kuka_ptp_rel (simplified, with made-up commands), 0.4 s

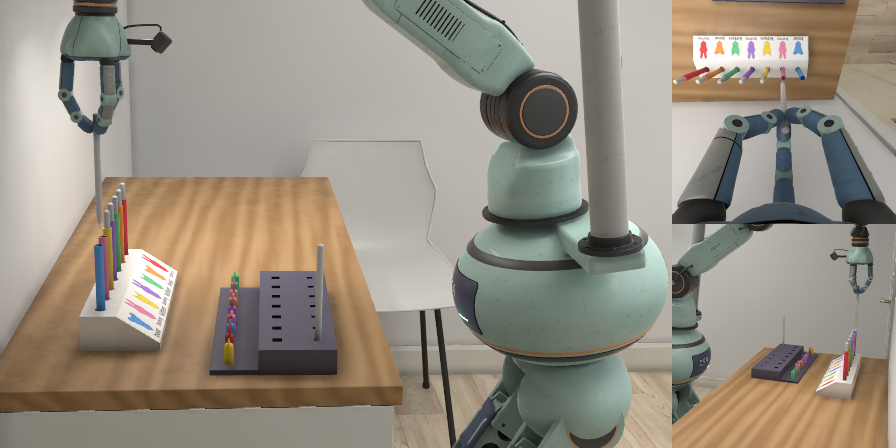R joints -10 39 48 -1 84 -50, 617 109 310, 2 2 -100, 51 86 3, 3, tips 0 -8 145, 9 5 146, -9 5 146. Torso joints 276. Base. Camera 414 1594 558, -9 -96 -26, -100 9 2

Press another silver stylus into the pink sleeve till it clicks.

PTP_REL {A1 0.19, A2 -0.66, A3 4.27, A4 0.53, A5 -3.82, A6 -0.25}
GRIP(3.2)
